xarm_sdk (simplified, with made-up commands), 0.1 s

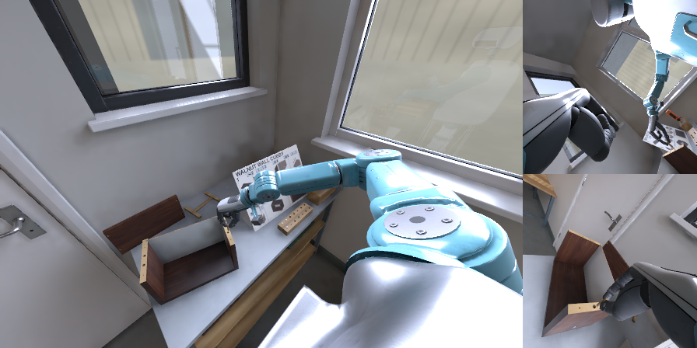R 446 -245 996, 8 9 -99, 85 51 12, 0, tips 15 41 123, 17 58 125, 7 44 66. L 355 162 1192, 27 -81 -51, -3 52 -85, 0, tips 21 -44 80, 17 -48 124, 6 -44 74. Base. Head -44 37. Camera 98 -61 1491, 58 -56 -59, -70 -72 0
right.set_servo_cartesian([446.2, -244.6, 995.9, 173.4, -2.1, 121.3])
right.set_gripper_position(0)
right.move_thumb(15.2, 40.5, 123.4)
right.move_index(17.3, 58.3, 125.5)
right.move_middle(6.6, 44.2, 66.4)
left.set_servo_cartesian([355.1, 161.6, 1192.1, -121.0, 7.0, -165.6])
left.set_gripper_position(0)
left.move_thumb(20.8, -44.0, 80.2)
left.move_index(17.2, -47.7, 124.5)
left.move_middle(6.3, -43.6, 74.4)
base.move(0.0, 0.0, 0.0)
head.move(-44.3, 36.5)

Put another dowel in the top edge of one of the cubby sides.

right.set_servo_cartesian([447.5, -243.0, 994.9, 173.5, -2.4, 126.4])
right.move_thumb(16.8, 50.0, 120.1)
right.move_index(17.5, 50.5, 122.9)
right.move_middle(6.5, 44.2, 66.8)
left.move_thumb(20.7, -44.1, 80.3)
left.move_index(17.1, -47.6, 124.4)
left.move_middle(6.2, -43.8, 74.4)
base.move(0.0, 0.1, 0.0)
head.move(-44.1, 36.6)
